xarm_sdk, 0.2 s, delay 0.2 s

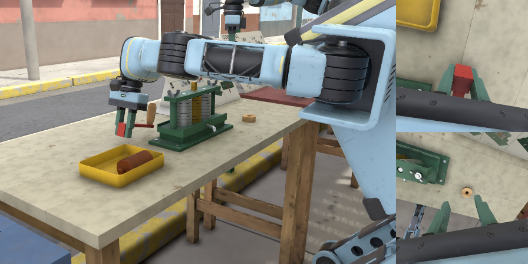R 537 -212 1047, -1 0 -100, 45 -89 -1, 46. L 672 197 839, 1 27 -96, 100 -4 0, 28. Base. Camera -99 1039 1201, 50 -81 -30, -85 -53 1
right.set_servo_cartesian([536.9, -211.7, 1047.3, -179.7, 0.2, 26.6])
right.set_gripper_position(358)
left.set_servo_cartesian([672.3, 197.3, 839.0, 179.9, -15.5, 88.0])
left.set_gripper_position(215)
base.move(0.0, 0.0, 0.0)

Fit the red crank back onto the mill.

right.set_servo_cartesian([536.5, -211.6, 1047.6, -179.7, 0.2, 26.6])
left.set_servo_cartesian([668.1, 189.5, 899.3, 180.5, -13.5, 77.0])
left.set_gripper_position(113)
